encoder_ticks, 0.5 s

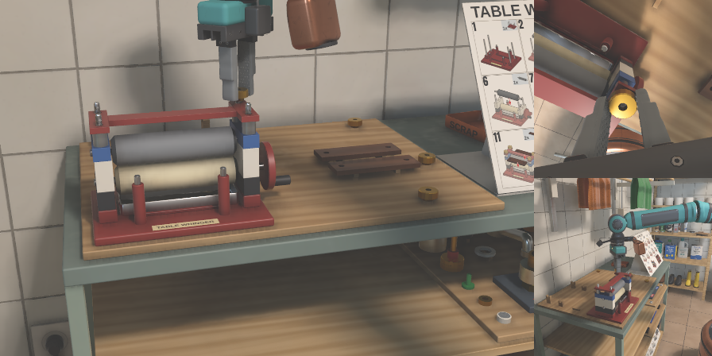R joints -23 18 80 0 82 166, 782 306 931, 0 0 -100, 60 -80 0, 27. Camera -105 592 1149, 88 -32 -35, -35 -94 -1
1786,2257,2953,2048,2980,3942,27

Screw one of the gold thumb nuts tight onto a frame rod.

1787,2255,2956,2050,2977,3275,42
